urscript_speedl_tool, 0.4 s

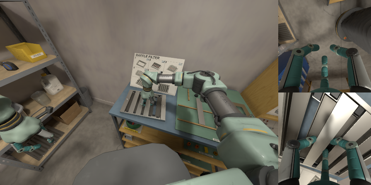R 60 550 464, 3 100 2, -97 3 23, 38, tips 0 -33 147, 19 14 145, -20 14 145. L -411 427 152, 0 100 1, 100 0 1, 34, tips 0 25 147, 22 -12 146, -21 -13 147. Base. Camera 1431, 0 68 73, 100 0 0

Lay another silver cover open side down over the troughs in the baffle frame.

speedl(in_tool([0.001, -0.007, 0.000, 0.00, 0.00, 0.00]), a=5) # right
rq_move(173) # right
set_thumb([0.000, -0.038, 0.007]) # right
set_index([0.019, 0.021, 0.006]) # right
set_middle([-0.017, 0.019, 0.005]) # right
speedl(in_tool([0.000, 0.000, 0.000, 0.00, 0.00, 0.00]), a=5) # left
rq_move(194) # left
set_thumb([0.000, 0.000, 0.000]) # left
set_index([0.000, 0.000, 0.000]) # left
set_middle([0.000, 0.000, 0.000]) # left
set_base([0.000, 0.000, 0.000])
